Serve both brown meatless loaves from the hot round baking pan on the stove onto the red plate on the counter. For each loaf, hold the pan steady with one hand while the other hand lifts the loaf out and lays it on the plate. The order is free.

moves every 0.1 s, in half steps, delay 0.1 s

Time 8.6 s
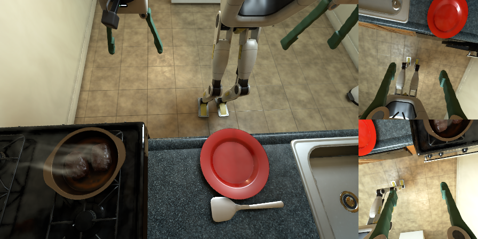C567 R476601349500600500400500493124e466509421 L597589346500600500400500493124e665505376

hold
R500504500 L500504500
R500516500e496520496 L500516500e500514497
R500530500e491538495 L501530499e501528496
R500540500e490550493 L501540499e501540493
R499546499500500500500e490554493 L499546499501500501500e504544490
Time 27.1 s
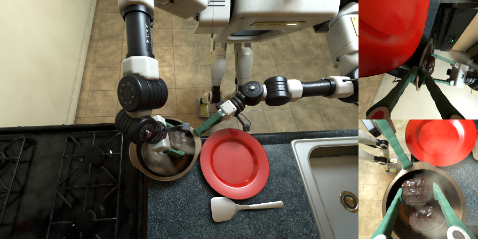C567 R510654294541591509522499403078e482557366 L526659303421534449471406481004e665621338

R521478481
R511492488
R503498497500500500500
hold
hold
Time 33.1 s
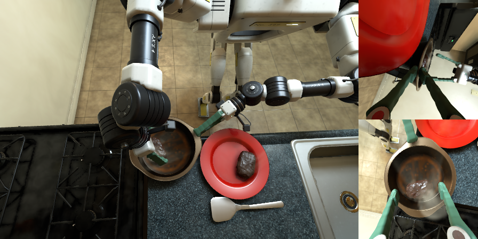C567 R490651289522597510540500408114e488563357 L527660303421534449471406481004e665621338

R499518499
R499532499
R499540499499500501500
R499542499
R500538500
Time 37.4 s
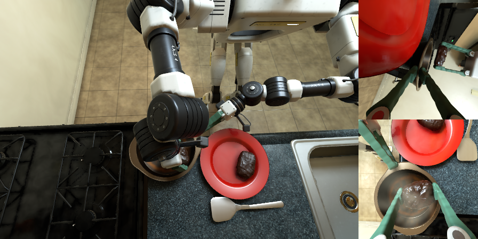C567 R516650280524597505518501402078e492567351 L526660303421534449471406481004e665620338

R606504495498540496500
R603510498498540496500
R598516501500536494500
R592520504500532494500
R581526507500528497500
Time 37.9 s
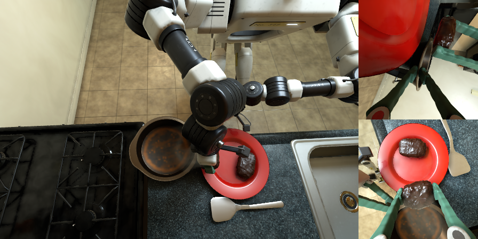C567 R543653280526596496484500401078e490571350 L527660303421534449471406481004e665621338

R571528506500522497500
R555528505500514497500e504530481
R540526504500508497500e502530483
R521516504
hold
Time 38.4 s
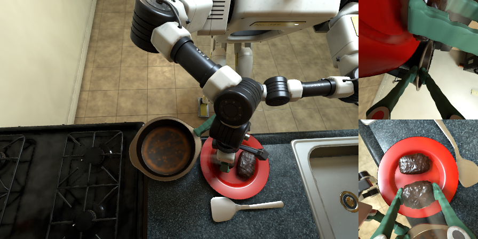C567 R556660281527596492472500404078e491577346 L527660303421534449471406481004e665620338

R501498501500500500500
hold
R500502500
R499512501
R499522501
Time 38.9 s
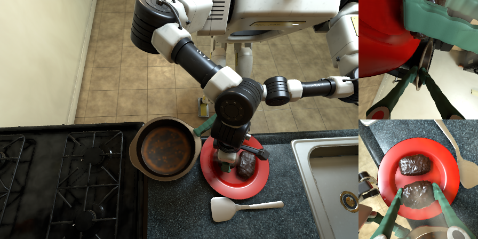C567 R556661281527596492472500404078e491577346 L527660303421534449471406481004e665620338

R499526501
R499522499
R500518500501500501500
R500516500501500501523
hold
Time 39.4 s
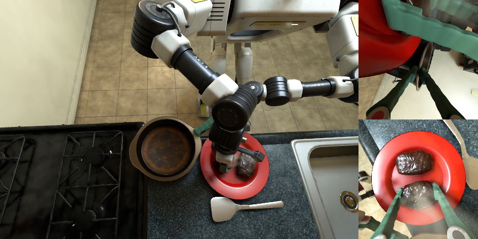C567 R556667281526596493472500404082e491580345 L527660303421534449471406481004e665620338

R500502500
hold
R500496500
R500478500
R497458500
